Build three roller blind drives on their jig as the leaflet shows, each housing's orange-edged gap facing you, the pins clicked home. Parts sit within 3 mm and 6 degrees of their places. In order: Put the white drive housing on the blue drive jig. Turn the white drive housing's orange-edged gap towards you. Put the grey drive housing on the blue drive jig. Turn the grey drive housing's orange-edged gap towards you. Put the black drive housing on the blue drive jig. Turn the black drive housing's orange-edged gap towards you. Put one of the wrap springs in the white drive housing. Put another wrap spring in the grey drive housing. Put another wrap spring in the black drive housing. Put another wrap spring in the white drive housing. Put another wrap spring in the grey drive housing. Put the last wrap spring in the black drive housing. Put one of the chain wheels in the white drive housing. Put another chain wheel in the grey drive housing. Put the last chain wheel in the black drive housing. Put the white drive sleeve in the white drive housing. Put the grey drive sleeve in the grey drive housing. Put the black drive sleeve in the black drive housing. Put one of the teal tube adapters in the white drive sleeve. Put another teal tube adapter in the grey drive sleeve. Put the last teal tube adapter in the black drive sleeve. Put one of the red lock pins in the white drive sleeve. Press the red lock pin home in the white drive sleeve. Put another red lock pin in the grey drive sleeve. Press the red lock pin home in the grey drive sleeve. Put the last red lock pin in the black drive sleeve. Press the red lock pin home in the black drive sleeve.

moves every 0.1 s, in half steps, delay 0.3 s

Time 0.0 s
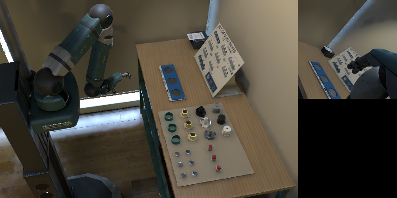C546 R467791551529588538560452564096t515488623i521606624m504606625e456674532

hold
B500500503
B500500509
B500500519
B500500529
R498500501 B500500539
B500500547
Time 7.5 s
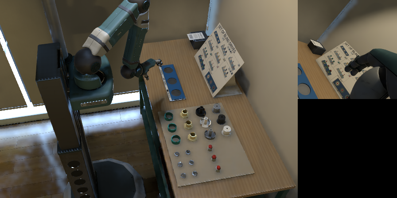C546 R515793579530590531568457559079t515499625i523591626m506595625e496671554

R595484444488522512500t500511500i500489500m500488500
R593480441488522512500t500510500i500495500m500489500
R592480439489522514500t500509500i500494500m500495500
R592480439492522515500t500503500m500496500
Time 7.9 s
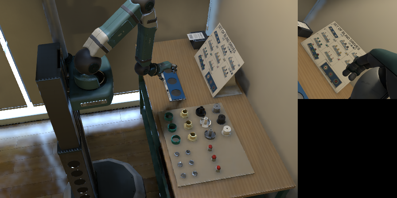C546 R535793570527594519581467549051t515513625i524578626m506580625e499663541

R592480437492520515500t500503500
R592478437492518515500t500505499i500496499m500496499
R591478435492518515500t500500499i500499500m500499500
R590478433493518517500t500501500
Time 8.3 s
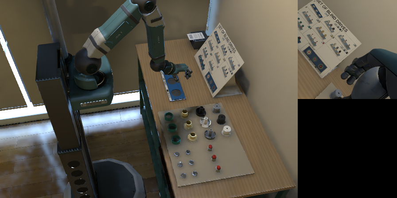C546 R553789558519598510590479537035t515521625i524571626m506571625e500657529

R586478435495516516500t500499500
R574480441495514513500
R560484450496510511500
R542488464496508506500
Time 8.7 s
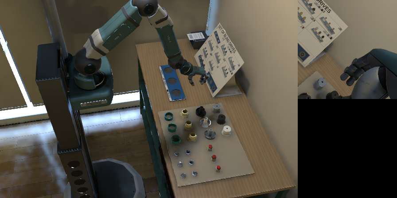C546 R572785545507600503596492526032t515523624i524570626m506570625e502656521

R528492475499504503500
R513496487
R504498496500500500500
hold
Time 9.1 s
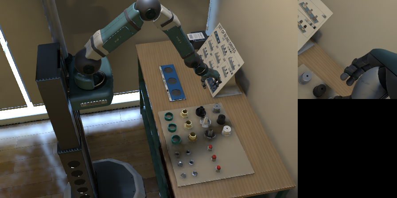C546 R583781537500600500598500519031t515523624i524570626m506570625e504657517

hold
hold
R499506498e500506500
R500518500e500516500
R500530500e500530500
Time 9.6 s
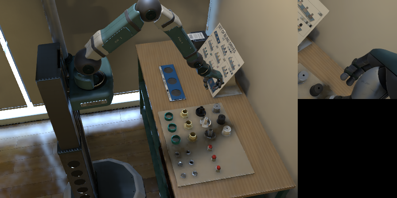C546 R584781536500600500598500519031t515523624i524570626m506570625e505658517

R500540500e500540500
R500548500e503546501
R500552500e504548500
R500550500e503546501
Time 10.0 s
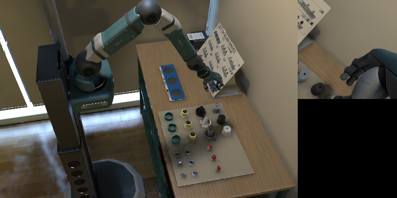C546 R584787536500600500598500519031t515523624i524570626m506570625e505663517

R500546500e500544500
R500542500e500544500
R500542500e500542500
R500540500e500540500
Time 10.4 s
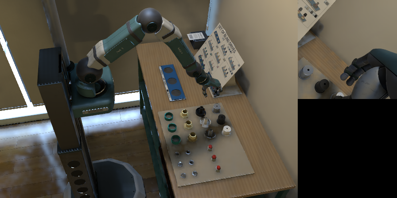C546 R584798536500600500598500519031t515523624i524570626m506570625e506673517

R499538498e500540500
R499540498e500540500
R500540500e500540500
R500540500e500540500
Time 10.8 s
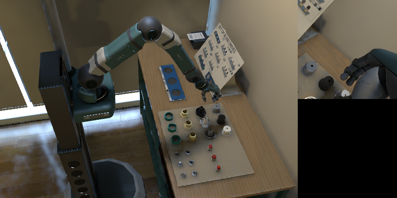C546 R584806536500600500598500519031t515523624i524570626m506570625e506682517

R500538500e498540501
R500540500e498542501
R500542500e500544500
R500544500e500542500
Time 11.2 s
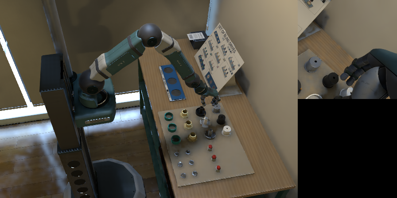C546 R584815536500600500598500519031t515523624i524570626m506570625e506690517

R500540500e500542500
R500532500e495536498
R500522500e493526499
hold
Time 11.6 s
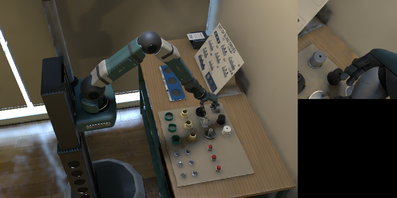C546 R584823536500600500598500519031t515523624i524570626m506570625e505699517

hold
hold
hold
hold
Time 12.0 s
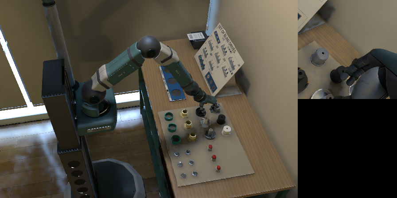C546 R584826536500600500598500519031t515523624i524570626m506570625e504702517

R498514496500502500500
R496530493
R498540492
R499540494
R500530496
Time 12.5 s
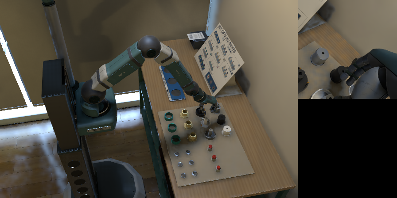C546 R583828535500600500598500518031t515523624i524570626m506570625e506704517

R499520498
R499510498
hold
hold
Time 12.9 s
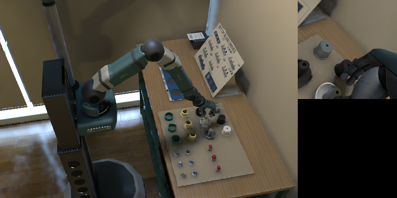C546 R583835534500600500598500518031t515523624i524570626m506570625e509708517

R500500500
R500504500t500504501i500494500m500495500
R500518500
R499532498t500504500i500494500m500495500
R501530497t500506500i500494500m500495500
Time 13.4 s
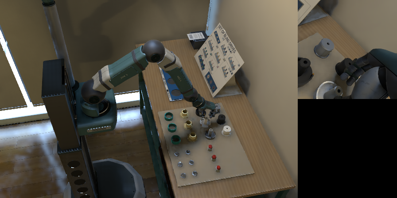C546 R583836534500600500598500518031t515524624i524570626m506570625e509709517

R500522500i500494500m500495500
R500510500t500505500i500493500m500495500
Rt500505500i500498500m500495500
Rt500504499i500497499m500498499
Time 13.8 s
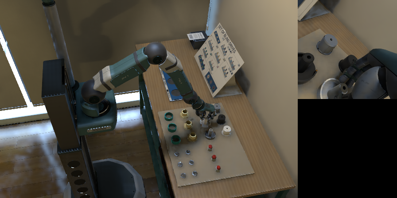C546 R583841534500600500598500518018t515529625i524562626m506563626e512713517

Rt501510497i499495498m500497498
Rt501516494i498491496m500494496
Rm500493497
Rt501516495i498491497m500492497
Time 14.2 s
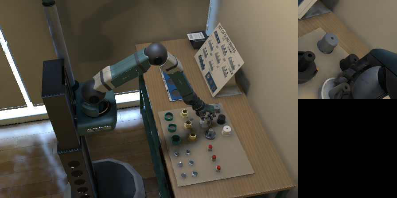C546 R583842534500600500598500518013t516532625i524559626m506560625e512713517

hold
R500492500
R500480500
R498458505
R494440514500498500500
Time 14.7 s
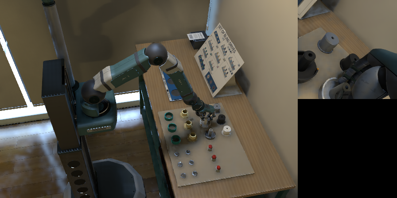C546 R583842534500600500598500518012t515533624i524558626m507560625e512713517

R483434542500492500500
R470440571501486502500
R464460594500480500500
R458484605500478500500
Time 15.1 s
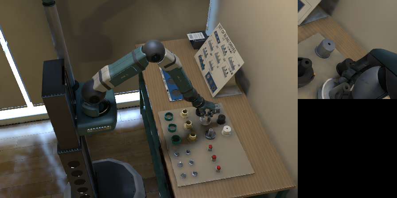C546 R582833536500600500598500519012t515533624i524558626m507560625e506705518

R457498611500476500500
R455500612501476502500
R455500612501478502500
R455500612501478502500
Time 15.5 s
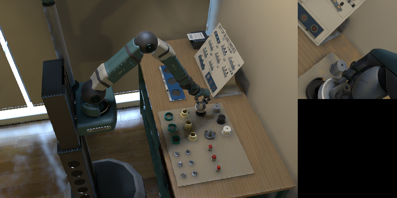C546 R575826555501600500594500533011t515533624i524558626m507560625e500701527

R455500612500476500500
R454498614500476500500
R451500613502478499500
R453500612502478499500
